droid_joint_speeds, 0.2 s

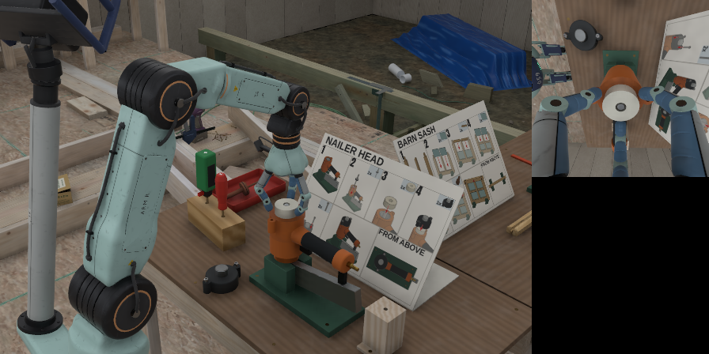R joints -9 4 100 -2 65 36, 421 67 229, 0 0 -100, 90 -43 0, 61, tips 0 -38 146, 33 19 146, -33 19 146. Torso joints 152. Base. Camera -374 -888 971, 54 70 -48, 79 -61 -1

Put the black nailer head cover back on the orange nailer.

[-0.05, -0.13, -0.17, -0.01, 0.30, 0.04, 0.52, 0.000, -0.042, 0.000, 0.035, 0.019, 0.000, -0.033, 0.020, 0.000, 0.000, 0.000, 0.000, 0.00]
